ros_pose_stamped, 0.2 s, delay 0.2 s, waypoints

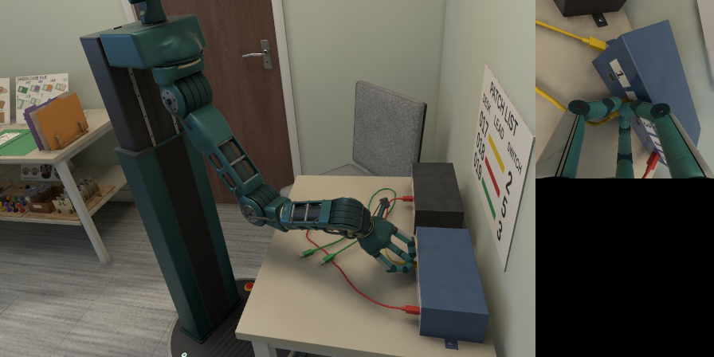R 630 99 48, 64 33 -69, 70 -63 34, 3, tips 0 -14 150, -1 0 143, -12 7 150. Base. Camera 868 -619 744, -58 64 -50, 79 60 -14
pose: {position: {x: 0.6296, y: 0.0994, z: 0.0482}, orientation: {x: 0.813, y: 0.432, z: 0.391, w: 0.003}}
gripper: {position: 0.0028}
thumb: {thumb_x: 0.0000, thumb_y: -0.0142, thumb_z: 0.1499}
index: {index_x: -0.0006, index_y: -0.0004, index_z: 0.1428}
middle: {middle_x: -0.0123, middle_y: 0.0071, middle_z: 0.1499}
base: {forward: 0.0000, left: 0.0000, turn_left: 0.000}

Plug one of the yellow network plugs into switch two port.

pose: {position: {x: 0.6288, y: 0.0997, z: 0.0483}, orientation: {x: 0.814, y: 0.428, z: 0.394, w: 0.006}}
gripper: {position: 0.0006}
thumb: {thumb_x: 0.0000, thumb_y: 0.0029, thumb_z: 0.1399}
index: {index_x: -0.0089, index_y: -0.0045, index_z: 0.1367}
middle: {middle_x: 0.0108, middle_y: -0.0059, middle_z: 0.1339}
base: {forward: 0.0001, left: 0.0000, turn_left: 0.000}
